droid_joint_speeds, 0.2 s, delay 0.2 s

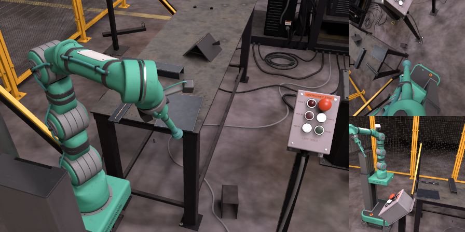R joints 114 -1 -11 94 -18 132 77, 62 -359 496, 50 -9 -86, -71 -61 -35, 40. Torso joints 524. Camera -636 -611 1145, 74 27 -62, 33 -94 -3

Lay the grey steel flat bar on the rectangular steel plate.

[-0.63, -0.28, 0.08, 0.33, 0.42, -0.83, 0.57, 0.00, 0.000]
